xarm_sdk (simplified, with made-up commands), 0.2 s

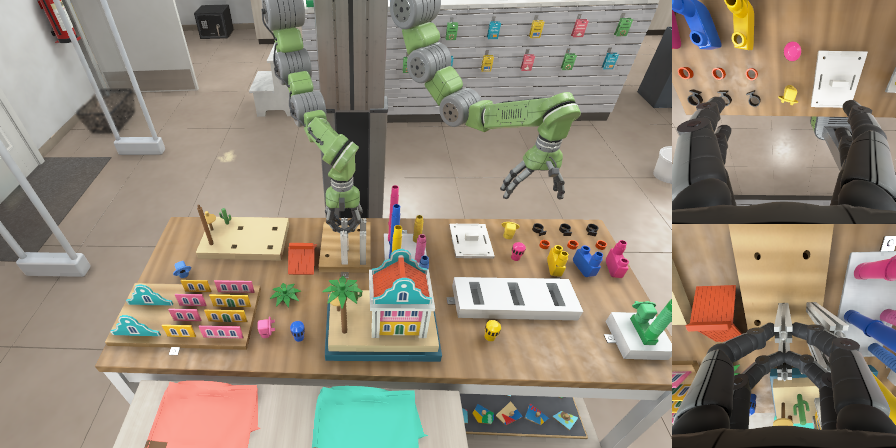R 556 0 139, 0 1 -100, -1 100 1, 13, tips 19 -15 146, 18 14 145, -18 7 143, -18 -6 143. L 464 538 202, 0 0 -100, 0 -100 0, 126, tips 18 74 147, 18 -74 147, -18 -74 147, -18 74 147. Base. Camera 1461 71 986, -73 -8 -68, -6 100 -4
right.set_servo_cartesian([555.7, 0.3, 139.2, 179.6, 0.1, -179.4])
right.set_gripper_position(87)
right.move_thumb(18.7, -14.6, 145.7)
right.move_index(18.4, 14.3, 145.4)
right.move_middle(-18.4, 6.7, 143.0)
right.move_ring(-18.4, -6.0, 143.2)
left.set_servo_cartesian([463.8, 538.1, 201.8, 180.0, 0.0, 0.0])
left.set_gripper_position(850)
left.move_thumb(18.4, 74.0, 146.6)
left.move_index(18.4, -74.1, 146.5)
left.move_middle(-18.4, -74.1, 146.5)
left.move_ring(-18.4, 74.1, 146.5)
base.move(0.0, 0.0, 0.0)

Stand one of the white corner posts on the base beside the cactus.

right.set_servo_cartesian([556.1, -0.4, 147.9, 179.6, 0.1, -179.4])
right.set_gripper_position(0)
right.move_thumb(18.7, -3.7, 141.7)
right.move_index(18.4, -2.1, 138.8)
right.move_middle(-18.4, -2.7, 139.0)
right.move_ring(-18.4, 4.0, 139.1)
left.set_servo_cartesian([464.0, 538.1, 201.7, 180.0, 0.0, 0.0])
base.move(0.0, -0.1, 0.0)
